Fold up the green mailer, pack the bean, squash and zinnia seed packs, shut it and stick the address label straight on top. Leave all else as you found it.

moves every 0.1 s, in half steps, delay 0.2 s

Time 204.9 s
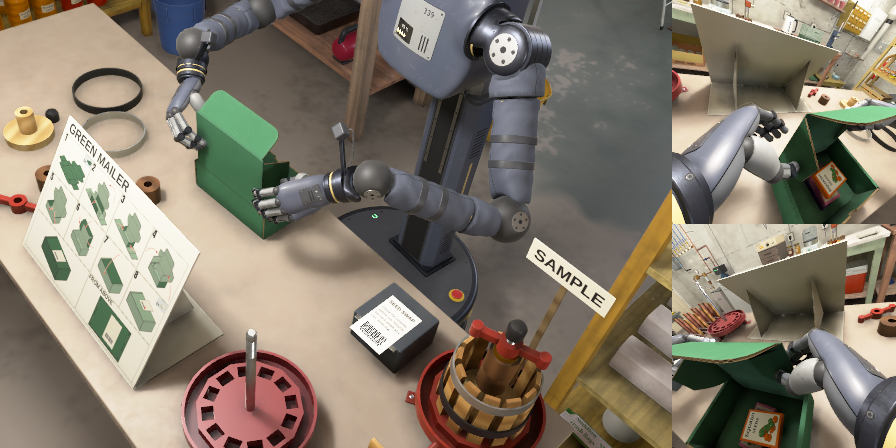C547 R457748539557559443430499429001t515541623i521556624m505556623r488557621l473557609e476739656 L493748508451559565580500560049t514485624i521421625m504421625r488421622l473419609e610751497

L475500513t502478495i500510498m500506499r500505500l500505500
L479500509t502490498i500504499m500503499
L484500507t501492499i500506499m500505500r500506500l500506500
L486500504500492500500t501493499i500507499m500504500r500505500l500505500
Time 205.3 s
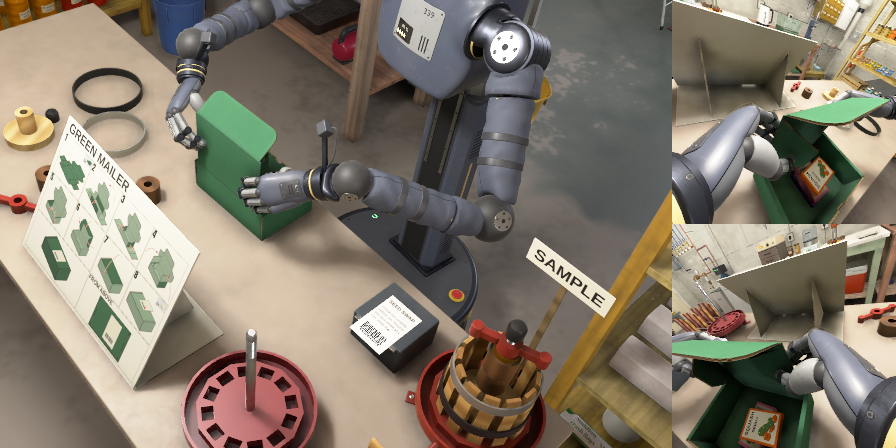C547 R457748539557559443430499429001t516541623i521556624m505556623r488557621l473557609e476739656 L487748513461559570587500549029t515471622i521429624m504426624r488425622l473423609e602749496

L490502499500486500500t502492498i500507499m500505500r500505500l500505500
L493502499500484500500t502490497i500507499m500505499r500504500l500504500
L494500500500484500500t502490497i500506499m500505499r500504500l500504500
L494500500500486500500t502490497i500505499
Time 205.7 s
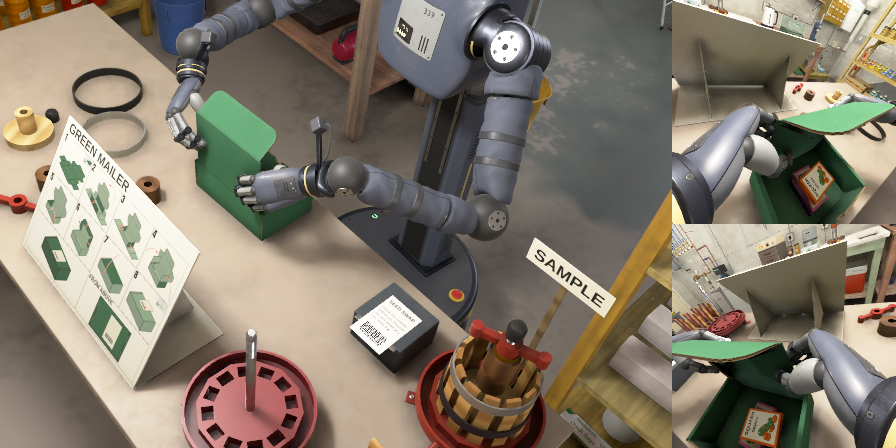C547 R457748539557559443430499429001t516541623i521556624m505556623r488557621l473557609e476739656 L484748513457559568585500553017t515465622i521436623m504431624r488432622l473430609e600750498

L494500500500486500500t502490497i500506499m500504500r500503500l500503500
L494500500500486500500t502491497i500506499r500503500l500503500
L497500503500486500500t502490497i500507498m501504500r500503500
Lt503489496i499509497m501504499r500503500l500503500
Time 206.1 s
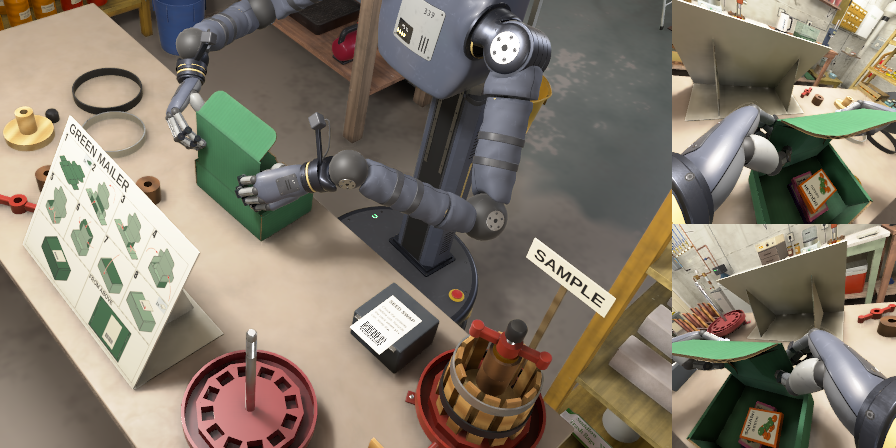C547 R457748539557559443430499429001t516541623i521556624m505556623r488557621l473557609e476739656 L483748513450559563578500562006t515459620i521440623m504436623r488436622l473434609e601753500

Lt503488495i499510497m500504499
Lt503486495i499512497m500505499r500503500l500503500
Lt503485494i500512496
Lt504483493i500513495m500505498r500505498
